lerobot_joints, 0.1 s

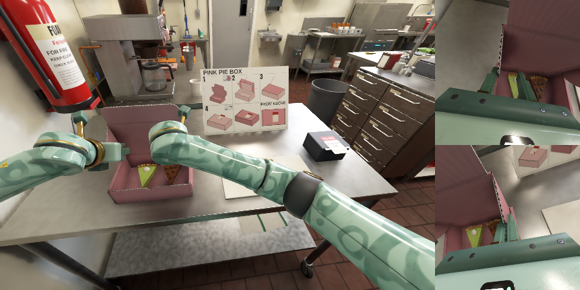R joints 67 -3 -67 87 50 -116 -72, 570 66 1048, 74 0 -67, -1 -100 -2, 2. L joints 64 58 -63 121 57 -86 -95, 559 267 1052, 76 1 -65, -2 -100 -3, 41. Torso joints 363. Base. Head -5 40. Camera 142 -7 1409, 76 -6 -64, -8 -100 0
{"right_j1.pos": 67.0, "right_j2.pos": -2.9, "right_j3.pos": -66.6, "right_j4.pos": 87.0, "right_j5.pos": 50.2, "right_j6.pos": -116.4, "right_j7.pos": -72.5, "right_grip.pos": 2, "left_j1.pos": 64.1, "left_j2.pos": 57.9, "left_j3.pos": -62.9, "left_j4.pos": 120.5, "left_j5.pos": 57.5, "left_j6.pos": -85.7, "left_j7.pos": -95.1, "left_grip.pos": 37, "t1.pos": 362.7, "forward.pos": 0.0, "left.pos": 0.0, "turn_left.pos": 0.0, "pan.pos": -4.5, "tilt.pos": 40.1}

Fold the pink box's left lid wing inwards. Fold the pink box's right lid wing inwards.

{"right_j1.pos": 64.2, "right_j2.pos": -0.1, "right_j3.pos": -73.2, "right_j4.pos": 92.6, "right_j5.pos": 38.7, "right_j6.pos": -112.9, "right_j7.pos": -67.6, "right_grip.pos": 0, "left_j1.pos": 56.3, "left_j2.pos": 60.3, "left_j3.pos": -63.9, "left_j4.pos": 125.6, "left_j5.pos": 38.0, "left_j6.pos": -79.6, "left_j7.pos": -89.6, "left_grip.pos": 37, "t1.pos": 362.7, "forward.pos": 0.0, "left.pos": 0.2, "turn_left.pos": 0.0, "pan.pos": -4.5, "tilt.pos": 40.1}
